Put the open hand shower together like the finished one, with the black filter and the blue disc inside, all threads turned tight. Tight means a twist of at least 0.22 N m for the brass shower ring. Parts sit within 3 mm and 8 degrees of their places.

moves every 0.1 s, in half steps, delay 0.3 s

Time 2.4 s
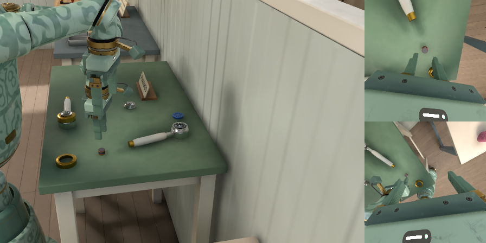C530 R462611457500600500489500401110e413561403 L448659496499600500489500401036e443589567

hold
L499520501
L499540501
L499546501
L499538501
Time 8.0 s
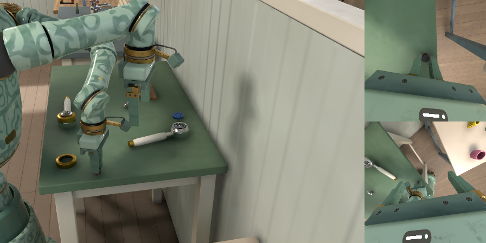C530 R483611448500600500489500401110e420566412 L449672472500600500490500401020e441600541

L501474504500500500504
L511448511
L531434531
L551436551500500500500
L565450565
L573466574
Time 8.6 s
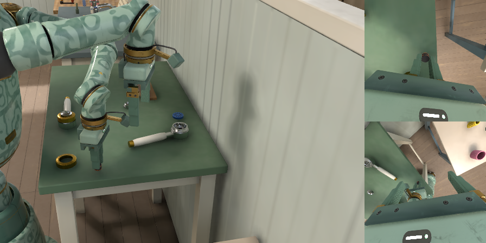C530 R483611447500600500489500401110e420566412 L450667473500600500489500401020e442597543

L576480576
L578486578
L578494578
L578496578
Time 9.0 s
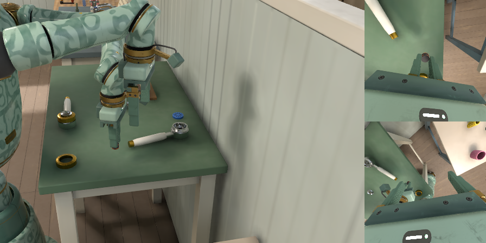C530 R483611448500600500489500401110e420566412 L465656487500600499489499401020e444591557

L578498578
L578500578
L576502576
L578504575
